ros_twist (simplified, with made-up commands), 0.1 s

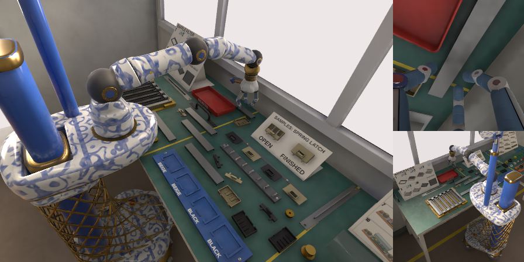R 733 -8 42, 10 0 -100, 100 0 10, 38, tips 0 -47 147, 15 8 147, -15 8 147. Base. Camera -41 -672 677, 43 62 -66, 85 -53 6

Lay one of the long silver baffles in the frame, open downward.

twist: {linear: {x: 0.010, y: 0.001, z: -0.077}, angular: {x: 0.00, y: 0.00, z: 0.00}}
gripper: {position: 0.038}
thumb: {thumb_x: 0.000, thumb_y: 0.000, thumb_z: 0.000}
index: {index_x: 0.000, index_y: 0.000, index_z: 0.000}
middle: {middle_x: 0.000, middle_y: 0.000, middle_z: 0.000}
cmd_vel: {linear: {x: 0.000, y: 0.000}, angular: {z: 0.00}}
